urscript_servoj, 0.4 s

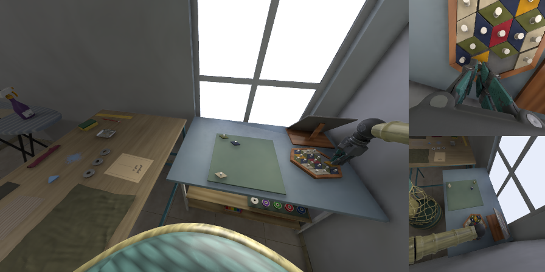R joints 114 39 38 77 120 61 -89, 873 -405 63, 0 0 -100, 94 35 0, 10. Torso joints 614. Camera 126 37 670, 67 33 -67, 45 -89 0
servoj([1.9975, 0.6888, 0.6596, 1.3524, 2.0882, 1.0734, -1.5474])
rq_move(233)
set_torso([0.614])

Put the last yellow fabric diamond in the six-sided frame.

servoj([1.9861, 0.6872, 0.6606, 1.3478, 2.0864, 1.0654, -1.5481])
rq_move(255)
